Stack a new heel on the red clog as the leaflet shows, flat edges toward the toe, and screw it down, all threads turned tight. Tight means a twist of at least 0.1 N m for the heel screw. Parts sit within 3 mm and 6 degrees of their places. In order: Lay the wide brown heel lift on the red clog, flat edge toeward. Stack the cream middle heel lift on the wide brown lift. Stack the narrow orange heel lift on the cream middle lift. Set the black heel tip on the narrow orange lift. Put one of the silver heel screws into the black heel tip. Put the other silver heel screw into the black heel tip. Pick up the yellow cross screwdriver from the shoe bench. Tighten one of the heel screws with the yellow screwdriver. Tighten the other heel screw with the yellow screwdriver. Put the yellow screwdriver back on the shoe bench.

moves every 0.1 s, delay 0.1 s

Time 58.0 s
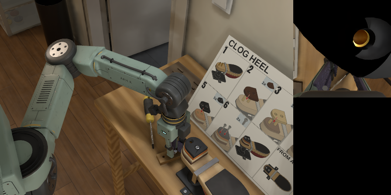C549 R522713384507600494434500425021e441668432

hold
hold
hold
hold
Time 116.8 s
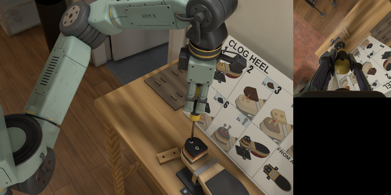C549 R529644374500600500538500593031e462626417

R501502501500513500500e501500500
hold
hold
R500498500
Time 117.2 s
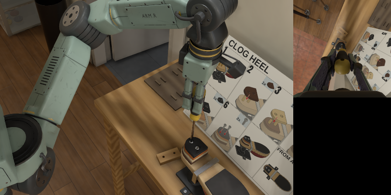C549 R529644375500600500548500588031e462626418

R500494499500496500500e496491496
R500494498500476500500e489481493
R499496497500454500500e484477492
R499499497500445499500e490486495
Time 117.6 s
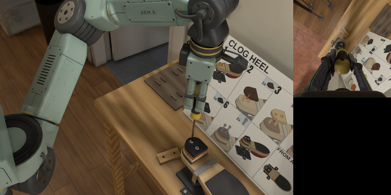C549 R529642374500600500524500597031e460622416

R500500497500443499500e494491497
R500500497500444500500e498495498
R501500497500442500500e502499499
R502500498500442500500e504503500
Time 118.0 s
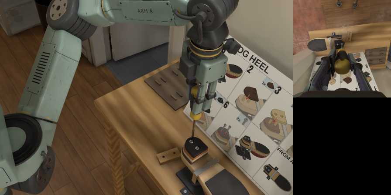C549 R529642373500600500442500581031e457617414

R503500498499443500500e503501499
R503500498499443500500e503501499
R503500499500442500500e501498498
R503500500500444500500e501499499
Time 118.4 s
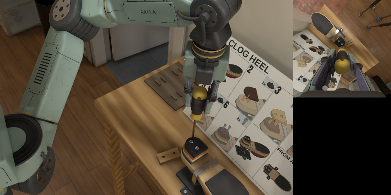C549 R531643372500600500400500498031e459617413

R503499500500443500500e504502500
R503500501500443500500e503501500
R503500502500442500500e499497498
R502500502500442500500e499499499
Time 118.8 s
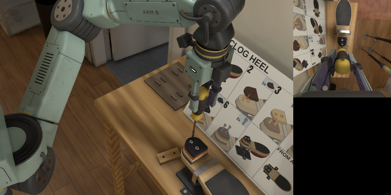C549 R532643372500600500437500422031e459617413

R501500502500442499500e502504502
R501500503500442500500e501503502
R501500503500443500500e498498499
R500500503500442500500e498499500
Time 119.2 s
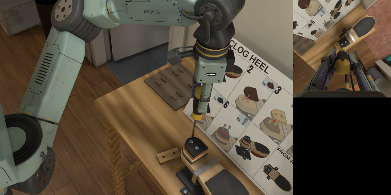C549 R533643373500600500508500400031e460617413

R499500503500443500500e498501501
R498500503500442500500e499502502
R498501502500446500500e498501502
R499504501500467500500
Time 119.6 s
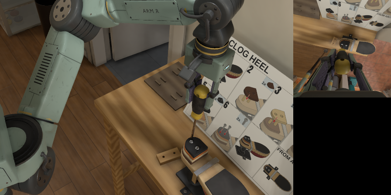C549 R532643375500600500581500442031e459617414

R500508501500493500500
R501506500500522500500
R502504499500546500500e513517506
R502504498500557501500e515519505
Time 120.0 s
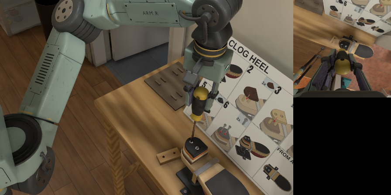C549 R532644374501600500578499437031e460620415

R501504497501559500500e514518504
R500504497501559500500e509512502
R500504498500559501500e504505501
R500504498500559501500e501502501
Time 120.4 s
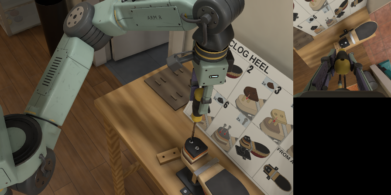C549 R532644373501600500491500400031e465626416

R499504498501560500500e501501500
R498504498501558500500e500502501
R498504499501559500500e499501501
R498504500501560500500e498500501
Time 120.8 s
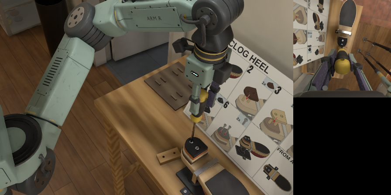C549 R532644372500600500424500435031e466626416

R498504500501560500500e497501502
R498504501501558500500e497501502
R498504502501559500500e497501502
R498504502501559500500e496502503
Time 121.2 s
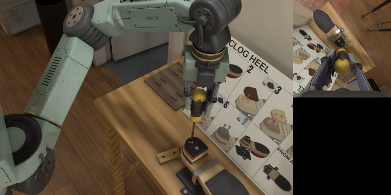C549 R530644372500600500401500517031e465626417

R498504503500560500500e496502503
R499504503500559500500e496501502
R500504504500559500500e497501502
R501504504500559500500e497502502
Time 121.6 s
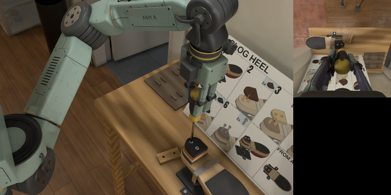C549 R529644373500600500451500587031e463626417

R501504503500556500500e498502502
R501504502500535500500e499502502
R501504500500515500500
hold
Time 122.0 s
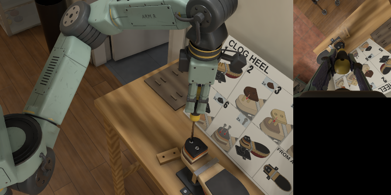C549 R529644374500600500511500599031e463626418

hold
R498493502500497499508e495493498
R495483506501489498500e485485497
R487481512501474495500e471481499
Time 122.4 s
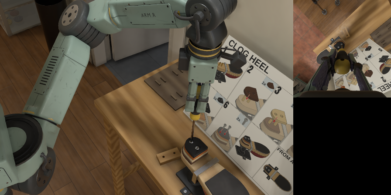C549 R529643375501600500507500600031e462625417

R481490517500459493500e458483504
R478507521497453495500e453492508
R477522521494452498500e453499509
R477535521492451502500e457508510
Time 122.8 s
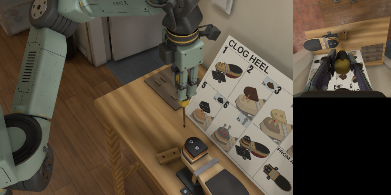C549 R520642382508600501448503585031e445619418

R477543521491451504500e466522515
R477549521490451506500e466525514
R479549519491455507500e465516507
R482543515493463506500e472515505
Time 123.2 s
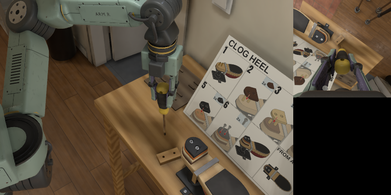C549 R510662391504600492404506527032e428626424

R487536511495472505500e483523509
R493529507497484503500e493522508
R498523503499494502500
R499512500
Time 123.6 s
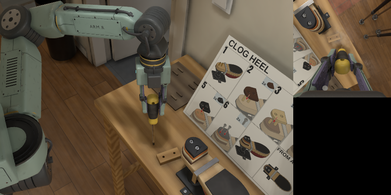C549 R505677395502599486400500491032e419635427

R500504500
R500500500
hold
R500500500
R500504500
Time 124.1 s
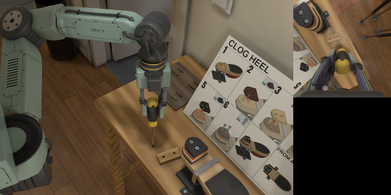C549 R505679395501599486400500491032e419636427

R500507501501500500500
R500507508503499500500
R499507516505499500500
R499510522507500500500e494498499
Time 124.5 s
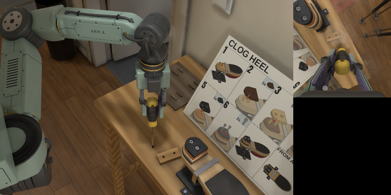C549 R505680397501599488400500491032e419637427

R499513525509500500500e494497498
R498515526509500501500e494499499
R498517527509500501500e495500499
R498518528509500500500e496501499
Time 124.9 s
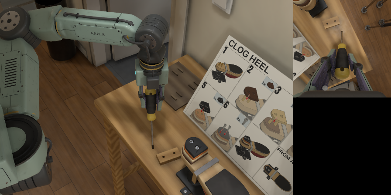C549 R504686408500600500400500491032e417636427

R498521527510500500500
R498524525511500501500
R499526522511500501500
R499528518510500500500e500503501
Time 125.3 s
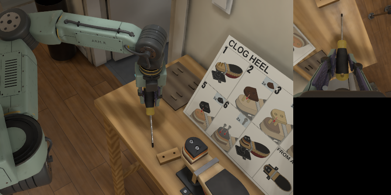C549 R503696420498599515400500491032e415638427

R499528515509501500500e501503501
R499528511509501500500e503504502
R500526508508500500500e504506503
R500524505507500500500e507504502
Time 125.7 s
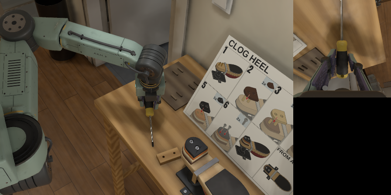C549 R502708425498596528400500491032e416640428

R500520503506500501514
R499511502
R499504500501500500500
hold
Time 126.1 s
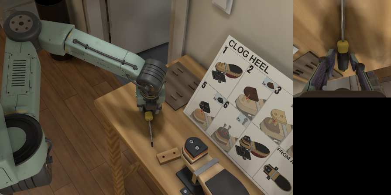C549 R502715427497594534400500491046e418641429

R500500500
hold
hold
R500490497
R500480492
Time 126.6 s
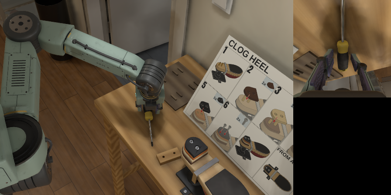C549 R502715427497594534400500491046e418641429

R497470487499500498500
R493463484497500496500
R487460481495501493500e469490490
R483460479493502491500e461494488
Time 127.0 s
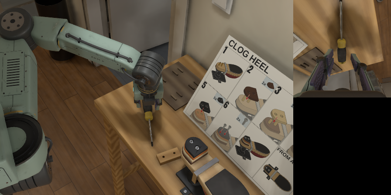C549 R501703422500595533400503491046e414637427

R482463480493502491500
R483465482493501492500
R487472485495501494500
R492481490496501496500
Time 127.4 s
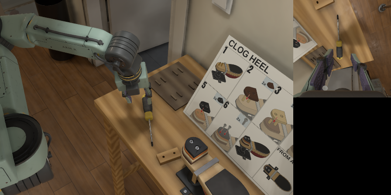C549 R493684412515596523402517493046e396637421

R496490495
hold
hold
hold
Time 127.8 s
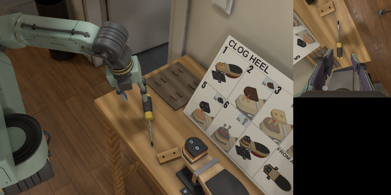C549 R491681410518596521402520493046e395638420

hold
hold
R500500500500500499500
hold
hold
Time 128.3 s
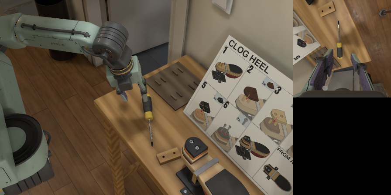C549 R491681410518596520402520493046e394638420

hold
hold
hold
hold
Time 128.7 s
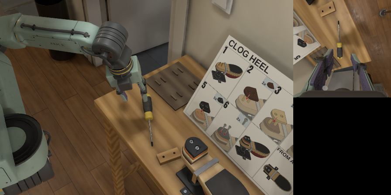C549 R491681410519596520402520493046e394638420

hold
hold
hold
hold
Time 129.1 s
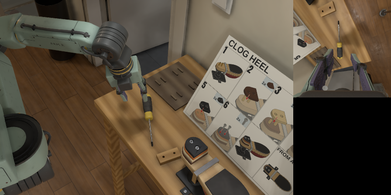C549 R491681410519596520402520493046e394638420

done
